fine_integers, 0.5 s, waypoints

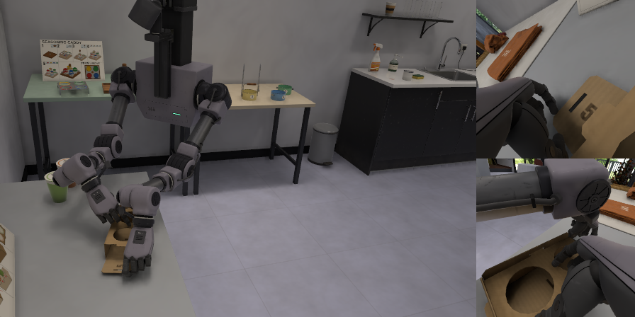R 571 104 72, -38 22 -90, 58 82 -5, 51, tips 16 2 125, 24 91 126, 5 44 74, -11 40 66, -27 37 60. L 710 253 10, -8 5 -100, -97 -22 6, 17, tips 16 -25 108, 23 -70 111, 5 -44 74, -11 -40 66, -27 -37 59. Base. Camera 1541 803 855, -87 -27 -42, -33 94 9
57139,10442,7170,-8300,-25586,-1281,5055,1585,166,12496,2449,9080,12602,500,4362,7421,-1133,4039,6610,-2701,3744,5957,71013,25254,964,24384,-19598,-1421,1725,1572,-2480,10821,2299,-7022,11055,500,-4388,7447,-1127,-3959,6577,-2698,-3728,5926,0,0,0

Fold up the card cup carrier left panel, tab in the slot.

56637,10307,6138,-8370,-25620,-1288,955,1639,2774,12343,2263,6602,12400,500,4366,6985,-1136,4044,6171,-2701,3744,5626,69575,24598,4233,23511,-19072,-2446,1640,1573,-2403,10858,2296,-6572,10849,500,-4343,7461,-1148,-3996,6572,-2714,-3707,5923,-42,35,1
